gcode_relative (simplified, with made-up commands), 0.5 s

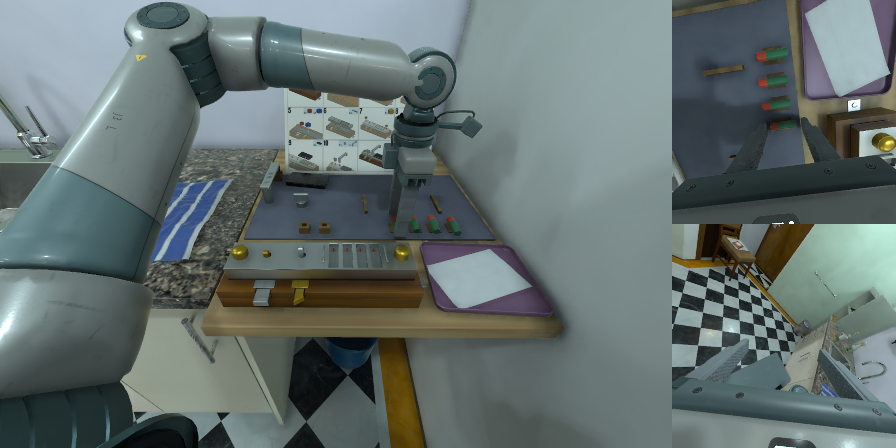R -145 -2 443, -37 78 -51, 60 61 52, 128. L 567 74 25, 1 0 -100, -93 -37 -1, 62. Base. Head 22 39. Camera 133 33 349, 72 30 -63, 38 -92 0

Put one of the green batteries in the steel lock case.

T2 G91 G1 X0.5 Y0.0 Z2.5 A-0.1 B0.2 C0.1 S35.4
